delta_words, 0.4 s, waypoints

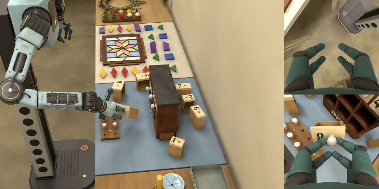R -113 1065 1141, 49 74 46, 81 -21 -54, 16, tips 19 -15 131, 19 17 131, -19 8 128, -19 -7 128. L -499 1079 1854, 8 99 -6, -62 0 -78, 30, tips 19 23 131, 19 -23 131, -19 -23 131, -19 23 131. Base. Camera 1215, 0 64 77, 100 0 0

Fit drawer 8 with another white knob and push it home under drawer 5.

R left 14 down 16 away 70 tipaway 12 cw 18 tipright 8 close 15t500508497i498489496m500498499r500502499 L right 0 tipaway 0 open 1t500500500i500500500m500500500r500500500 B500500500
